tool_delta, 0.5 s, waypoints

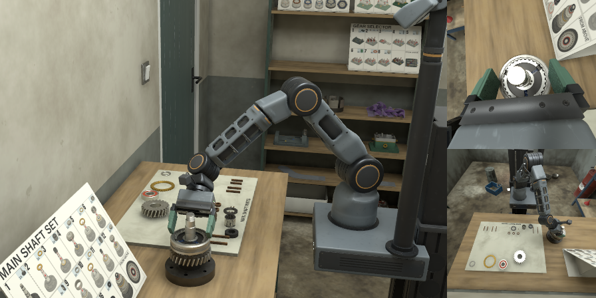R -72 660 1213, -15 62 -77, -98 0 20, 92. Base. Camera 793, 1 34 94, 100 -2 0

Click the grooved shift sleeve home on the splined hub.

R492500507500500500500 B500500500
